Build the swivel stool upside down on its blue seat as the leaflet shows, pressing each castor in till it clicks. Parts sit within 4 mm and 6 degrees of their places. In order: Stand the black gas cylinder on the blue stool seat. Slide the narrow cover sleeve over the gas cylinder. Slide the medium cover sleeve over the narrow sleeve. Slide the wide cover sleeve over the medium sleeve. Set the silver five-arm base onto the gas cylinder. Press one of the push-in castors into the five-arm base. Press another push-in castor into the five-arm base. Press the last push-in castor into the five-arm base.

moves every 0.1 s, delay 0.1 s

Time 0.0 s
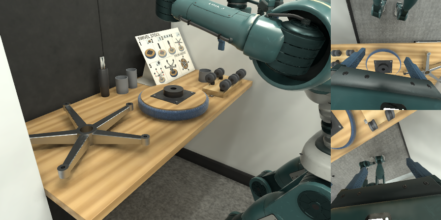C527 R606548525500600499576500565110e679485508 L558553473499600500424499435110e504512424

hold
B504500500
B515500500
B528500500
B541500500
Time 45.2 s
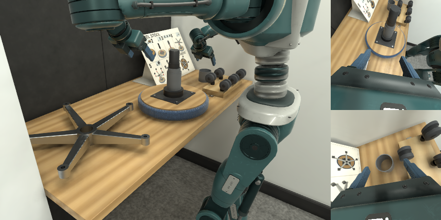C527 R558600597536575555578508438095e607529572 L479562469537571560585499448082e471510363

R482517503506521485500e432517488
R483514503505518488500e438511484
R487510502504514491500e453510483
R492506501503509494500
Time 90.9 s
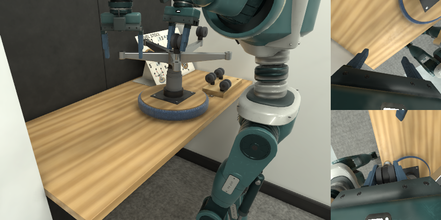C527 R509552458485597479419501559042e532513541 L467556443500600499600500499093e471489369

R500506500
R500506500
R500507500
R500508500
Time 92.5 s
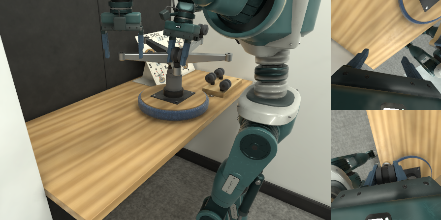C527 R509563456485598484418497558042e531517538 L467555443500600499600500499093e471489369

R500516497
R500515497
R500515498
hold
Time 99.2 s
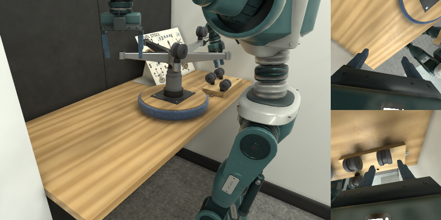C527 R577605594525595482558500582063e621520571 L467556443500600499600500499093e471489369

R505523495
R506525495
R506525495
R505519496
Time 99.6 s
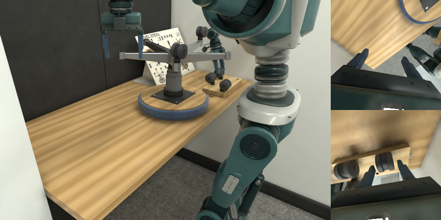C527 R579615593526595481558500581063e620523571 L467556443500600499600500499093e471489369

R503512498e498500500
hold
R500501500
hold
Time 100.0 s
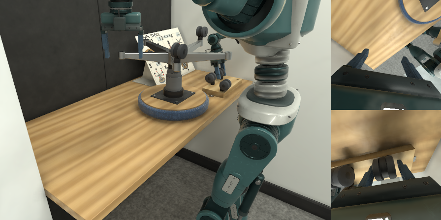C527 R580621591525595481558500581063e619524571 L467556443500600499600500499093e471489369

R500500500500500500463
hold
hold
hold
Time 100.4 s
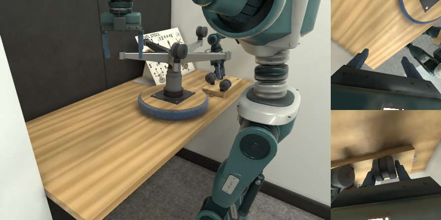C527 R580621591525595481558500581045e619524571 L467556443500600499600500499093e471489369

hold
hold
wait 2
R500496500
R500491500
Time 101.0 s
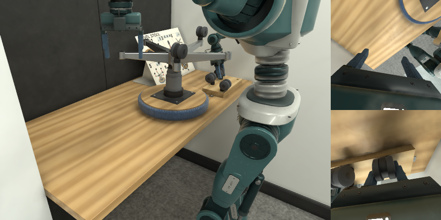C527 R580620591525595481558500581042e619524571 L467556443500600499600500499093e471489369

R499482501
R498474501
R494468500500501501500
R489464499499502502500
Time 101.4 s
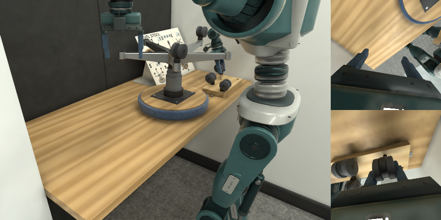C527 R580611592525595482558500581042e621521571 L467556443500600499600500499093e471489369

R478464497498504504500
R467466494496507507500
R457468491495509509500
R449468490495510510500
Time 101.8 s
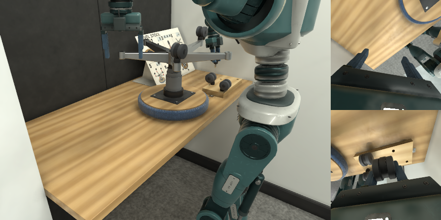C527 R568595590515596476564509576042e623517571 L467556443500600499600500499093e471489369

R445468489495510511500
R445468490495511511500
R446469490495511511500
R446468490495511511500e479499505
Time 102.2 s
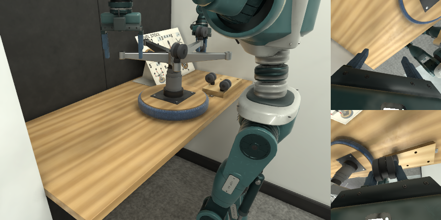C527 R544581585495595468573525564042e616519573 L467556443500600499600500499093e471489369

R446468488495511511500e479500504
R448469485495511509500e478502503
R454471478496511505500
R458471471497510501500
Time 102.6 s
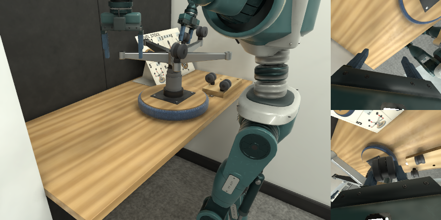C527 R521567578477590463578540548042e606519575 L467556443500600499600500499093e471489369

R463473464498510497500
R466474460498511495500
R468475457498511494500
R468476457498510493500e461492497
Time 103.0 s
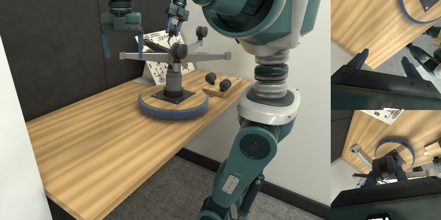C527 R505555562476590464587537533042e594519575 L467556443500600499600500499093e470489369

R467477456498511492500e460488495
R467479456498513493500
R467483455499515493500
R466488454499517493500
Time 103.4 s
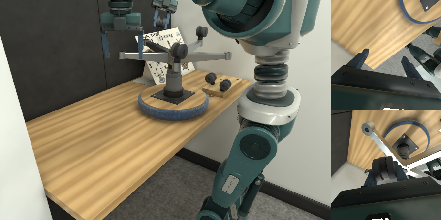C527 R490546542480592465595527516042e575515573 L467556443500600499600500499093e470489369

R465492453499520493500
R465495453499521493500
R466497453499522493500e458489474
R466498455499522493500e459488470
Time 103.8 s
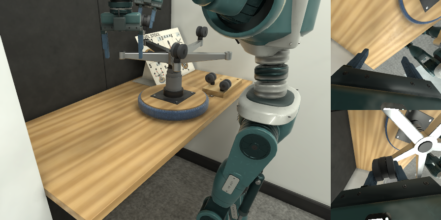C527 R475543521482594470598515486042e555511564 L467556443500600499600500499093e471489369

R468503460500522493500e462492468
R472509467500521493500e469496469 Le500501500
R478513477499519494500e479499476
R484515485499516496500e485502482
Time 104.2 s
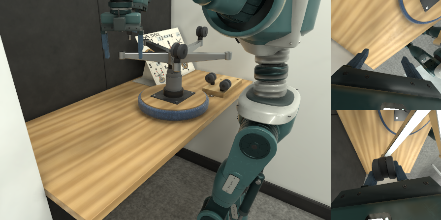C527 R462545504484596475589503455042e539507549 L467556443500600499600500499093e470489369

R490512492500511497500e490504488
R494507496500507498500e493503492
R498504498
R500502500500501500500
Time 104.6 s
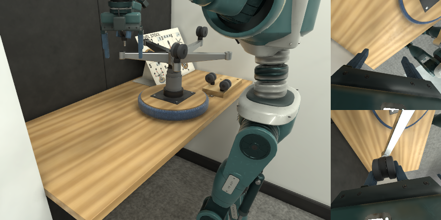C527 R458549500485596477582499443042e534508543 L467555443500600499600500499093e471489369

hold
hold
R497501497
R494504493
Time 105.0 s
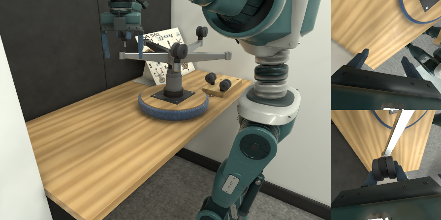C527 R458550500485596477581499442042e534509543 L467556443500600499600500499093e471489369

R493506492500499500500
R494506493
R497506496
R499506499
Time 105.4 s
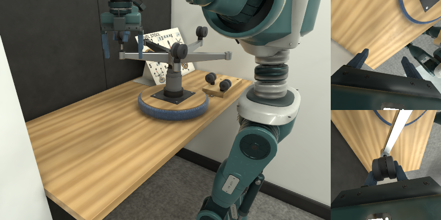C527 R455552497485596477582499443042e531510540 L467556443500600499600500499093e470489369

R500506500
R500506500
R500507500
R500508500
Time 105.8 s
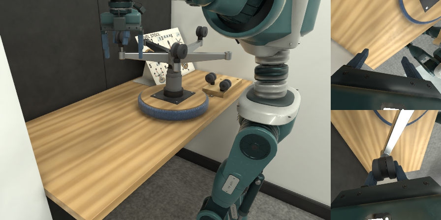C527 R455555497485596477582499442042e531511539 L467556443500600499600500499093e471489369

R500505500
R500502500
hold
hold
R500504500
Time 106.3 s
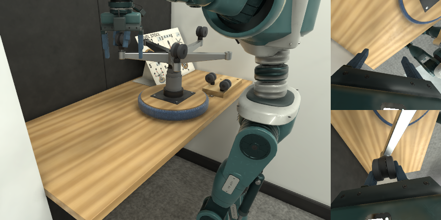C527 R455557497485596477582499442042e531513540 L467556443500600499600500499093e470489369

R499508499500499499500
R497511498501499497500
R495512497502500496500
R496513498502500496500
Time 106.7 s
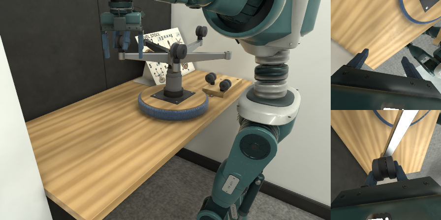C527 R454560496487596477582498443042e530514538 L467556443500600499600500499093e471489369

R497512499501500497500
R497514499500500498500
R497517499500500498500
R497518499500500498500
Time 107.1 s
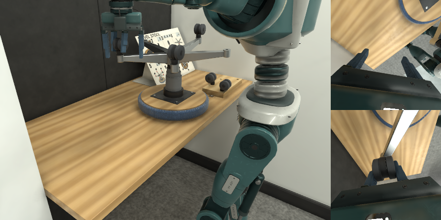C527 R453563496491597479582496443042e528514533 L468555443500600499600500499093e470489369

R497517499500500498500
hold
R498516500
hold
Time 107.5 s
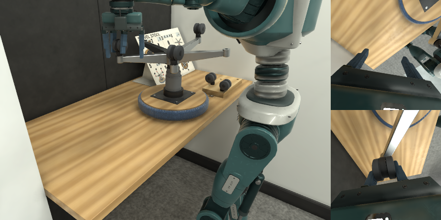C527 R452563496492598480582495443042e527514531 L468555443500600499600500499093e470489369

hold
R499511500
R501506500499500500500
R504499501499500502500
R506493502498500503500e509495517
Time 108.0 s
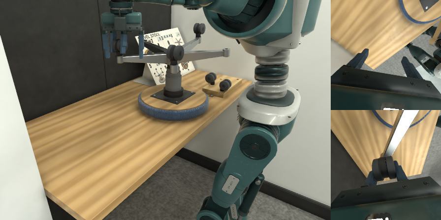C527 R452563496492598480582495443042e527514532 L468556443500600499600500499093e471489369

R506490503498500504500e508495516
R505489502498500503500
R503492501499500501500
R500493499
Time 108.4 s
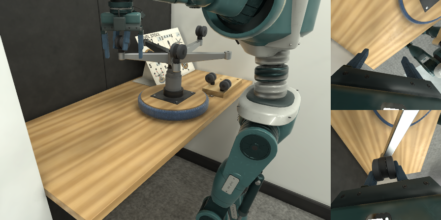C527 R455560497486596477582499443042e531513539 L467556443500600499600500499093e471490369

hold
hold
hold
R500500500
R500503500500500498521
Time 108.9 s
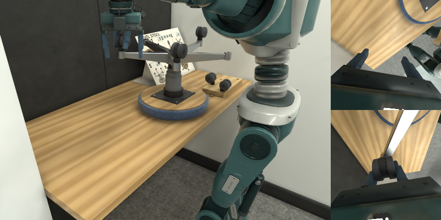C527 R455559497484596477582500443042e532513540 L467555443500600499600500499093e471490369

R500503499
hold
hold
hold
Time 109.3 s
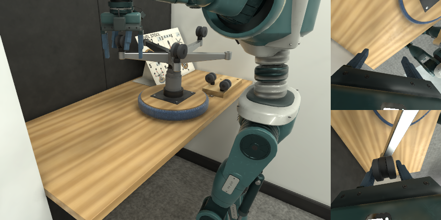C527 R455560496486596477582499443060e531514539 L467556443500600499600500499093e471490369

hold
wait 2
R501495501
R502490502
R503481505
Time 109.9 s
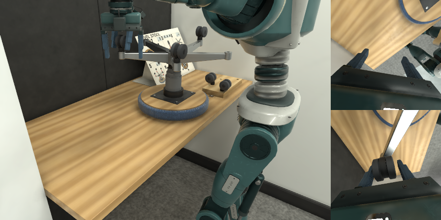C527 R455559497486596477582498443063e531513539 L467556443500600499600500499093e471490369

R504473507
R507467508
R512467509500499500500
R522473512499498500500e515486520
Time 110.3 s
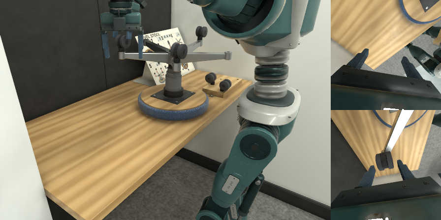C527 R457548499486596477582498443063e533508542 L467556443500600499600500499093e471490369

R532483516499496499500
R543493519498494498500
R551501520497493498500
R555505521497493498500
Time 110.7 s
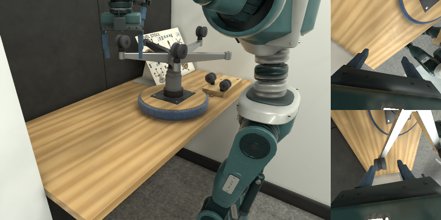C527 R471539506488596475585497448063e542505553 L467556443500600499600500499093e470489369

R557506521497493498500
R558507521497492498500
R557508520498490499500
R557511520498488501500
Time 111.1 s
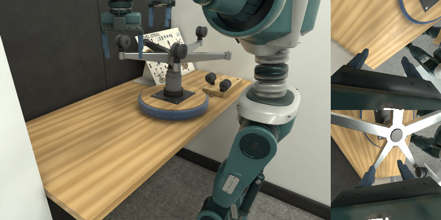C527 R496541516492595470590494458063e562511568 L467556443500600499600500499093e470489369

R556513519497486503500e561506517
R555515518497483506500
R555517518497481508500
R555518518497480508500
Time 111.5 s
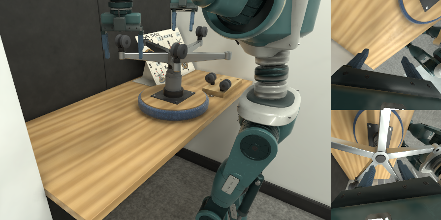C527 R520547524493594465598499478063e589514575 L467556443500600499600500499093e471490369

R555518517497480508500
R554518517497480508500
R554518517498480508500
R553519518499480508500
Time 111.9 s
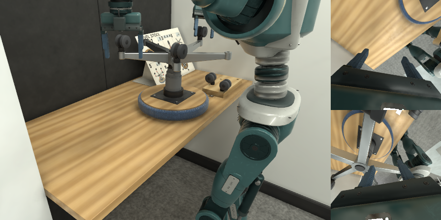C527 R544555532492591459599513508063e622512572 L467556443500600499600500499093e471490369

R549521519500480508500
R539526522504480508500
R527534526509481507500
R513542531516482506500
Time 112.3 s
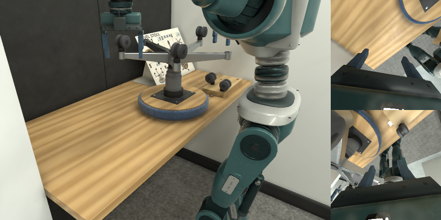C527 R565564541492590458590525536063e643503560 L467556443500600499600500499093e471490369

R503548534521483506500
R497551535524483506500
R494551535524484506500
R493545532522486505500
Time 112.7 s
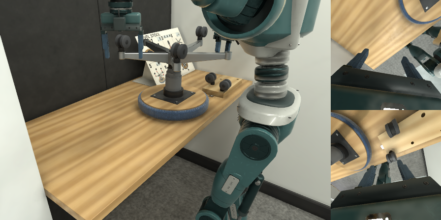C527 R568585556491598483574518565063e642503561 L467556443500600499600500499093e471490369

R493538527519488505500
R494526519514492504500
R496515511508495503500
R497507506504498501500
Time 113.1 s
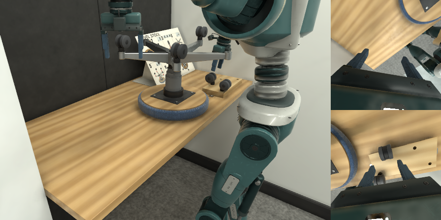C527 R566602567485599508560502580063e637507565 L467556443500600499600500499093e471490369

hold
hold
hold
R499504500
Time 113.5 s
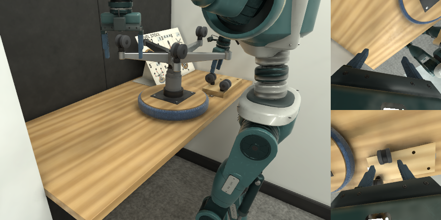C527 R565604569484598511558500581063e636508565 L467556443500600499600500499093e471490369

R498510501500500501500
R497518502
R496524503
R496526503501500501500
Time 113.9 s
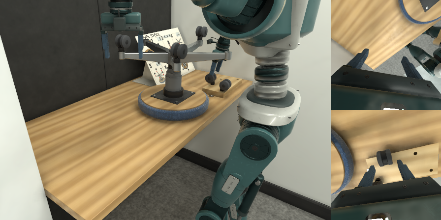C527 R564608569483598511559501581063e634511566 L467556443500600499600500499093e471490369

R496525503
R497519502
R497512502
R498506501
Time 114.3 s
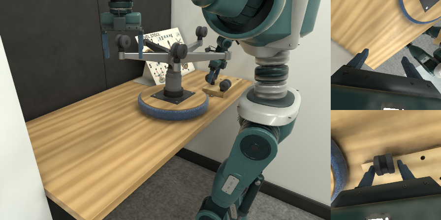C527 R563619571483598512559500581063e629517568 L467556443500600499600500499093e471490369

hold
hold
R500500500500500500463
hold
hold
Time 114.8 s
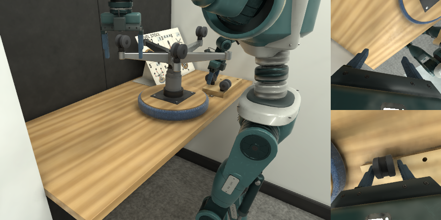C527 R562620571483598512559500581062e628518569 L467556443500600499600500499093e471490369

hold
hold
hold
hold
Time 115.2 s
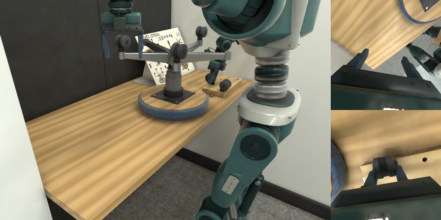C527 R562620571483598512559501581041e628518569 L467556443500600499600500499093e471490369

hold
R500496500
R500490500
R500481501
R499474502
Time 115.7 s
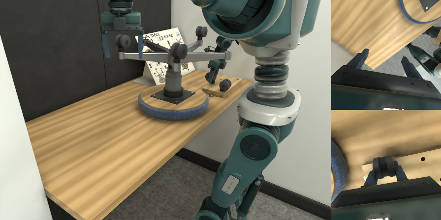C527 R562617571483598512559500581041e629517568 L467556443500600499600500499093e471490369

R498469505498501501500
R496468510496502501500
R494474522492505501500
R491480534487508502500
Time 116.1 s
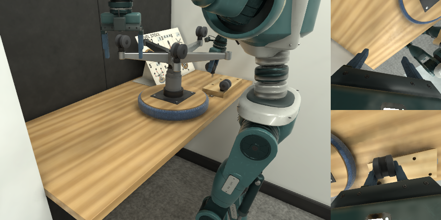C527 R561604575482598508560505579041e634511567 L467556443500600499600500499093e471490369

R488486544482510504500
R485489549480512505500
R481488546480513504500e469515514
R477486537481514503500
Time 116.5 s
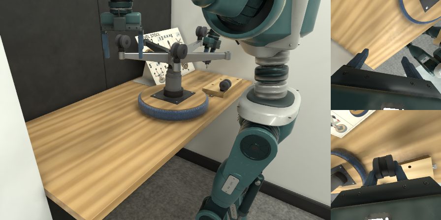C527 R556598592477596488570525567041e629513569 L467556443500600499600500499093e471490369

R469481520484515501500
R464479502486516497500
R457476488488518495500
R453474479489518494500
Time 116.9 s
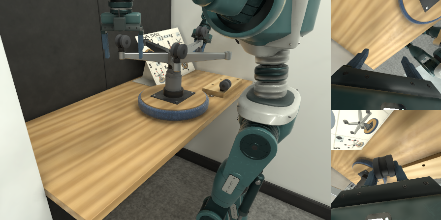C527 R540589601471590467584540536041e614519573 L467556443500600499600500499093e471489369

R452473475490517493500
R451473474490518493500
R451472474489518493500e469496502
R452472474490518493500e466492502
